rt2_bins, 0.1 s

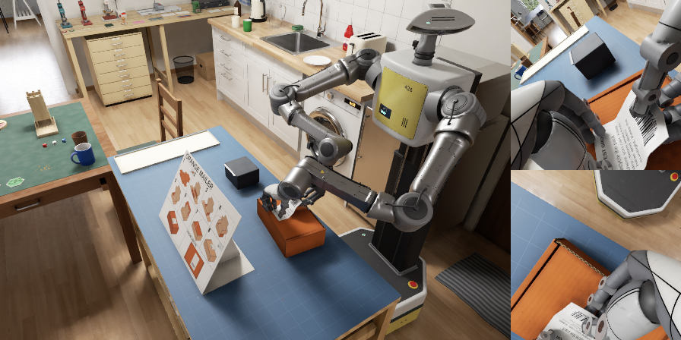R 573 45 119, 85 -3 -53, -53 1 -85, 0, tips 17 41 134, 24 55 135, 6 56 135, -12 52 132. L 653 44 96, 0 -1 -100, -14 99 -1, 30, tips 15 -28 134, 25 -74 136, 7 -74 135, -11 -74 131. Base. Camera 1136 894 992, -34 -73 -59, -90 43 -1

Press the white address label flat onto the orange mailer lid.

0 127 128 128 128 128 128 255 128 127 128 128 129 128 128 129 128 128 129 128 128 128 128 128 128 128 180 128 128 128 128 128 128 128 128 128 128 128 128 128 128 128
